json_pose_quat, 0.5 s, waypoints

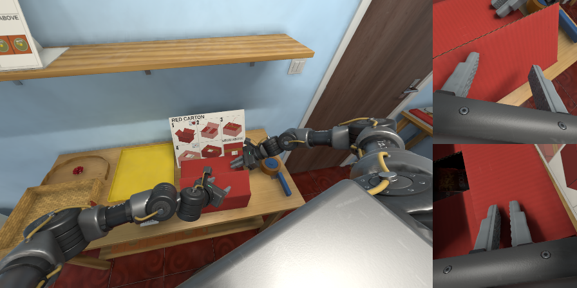R 486 -325 160, 35 69 -64, 89 -45 0, 14. L 394 -199 221, 36 -67 -64, -88 -48 0, 65. Base. Head -28 48. Camera 118 -36 819, 59 -31 -74, -47 -88 0
{"right": {"position": [0.486, -0.325, 0.160], "rotation": [0.222, -0.771, -0.474, -0.362], "gripper": 0.014}, "left": {"position": [0.394, -0.199, 0.221], "rotation": [0.217, 0.779, -0.463, 0.361], "gripper": 0.065}, "base": [0.000, 0.000, 0.000], "head": [-0.487, 0.836]}

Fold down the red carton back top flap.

{"right": {"position": [0.486, -0.326, 0.156], "rotation": [0.222, -0.772, -0.475, -0.359]}, "left": {"position": [0.447, -0.217, 0.167], "rotation": [0.204, 0.789, -0.466, 0.345]}}
